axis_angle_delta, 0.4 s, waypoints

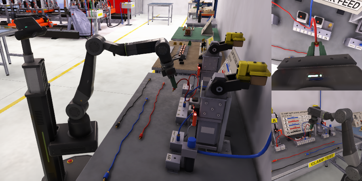R 623 -194 1050, 34 -2 -94, -6 -100 0, 15. Base. Camera 249 -1301 1548, 13 90 -42, 99 -14 -1

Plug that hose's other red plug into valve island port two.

position: 8.2 6.6 -7.0; rotation: -0.16 -0.78 -0.60 28.5; gripper: 0.0
base: 0.0 0.0 0.0
